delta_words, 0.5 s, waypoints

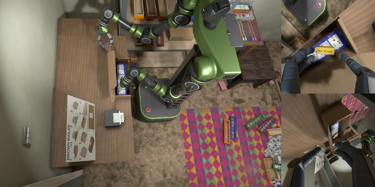R -82 1375 845, 27 59 -76, 91 -41 0, 34, tips 0 -26 145, 12 25 147, -12 25 147. L 58 1442 543, -8 99 11, -60 4 -80, 69, tips 0 43 145, 12 -43 147, -12 -43 147. Base. Camera 2367, 13 94 32, 99 -13 0

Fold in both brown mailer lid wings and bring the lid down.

R right 1 up 1 near 1 tipaway 1 close 1t500500500i500499499m500500499 L left 20 up 50 near 150 tipaway 19 cw 13 tipleft 9 close 30t500485499i500513499m500513499 B500500500
